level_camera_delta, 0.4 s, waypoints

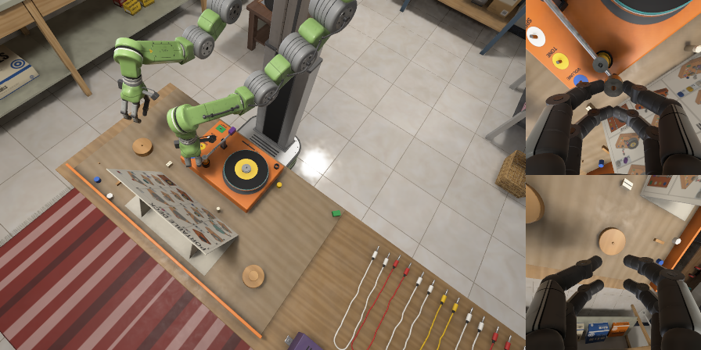R -390 906 661, -15 97 -20, -25 -24 -94, 26, tips 18 -22 147, 18 21 147, -18 21 147, -18 -22 147. L -170 959 509, 0 100 0, 21 0 -98, 18, tips 19 17 146, 18 -17 147, -18 -5 142, -18 6 142. Base. Camera 1114, 9 90 43, 100 -10 0

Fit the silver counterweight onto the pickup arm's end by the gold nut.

R500500500500500500499i500500500m500500500r500500500 L500511500500500500485t499481492i499527487m500514493r500487493 B500500500
